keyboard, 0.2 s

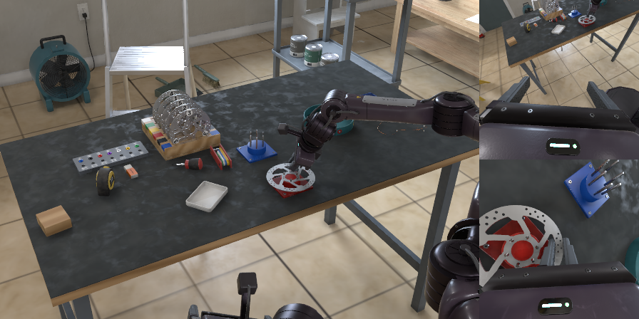R 150 974 1427, -30 86 41, 14 -39 91, 15. L -19 730 634, -12 55 82, 98 21 0, 110. Base. Camera 1008, 0 56 83, 100 1 0

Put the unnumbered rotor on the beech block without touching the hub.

R> x14
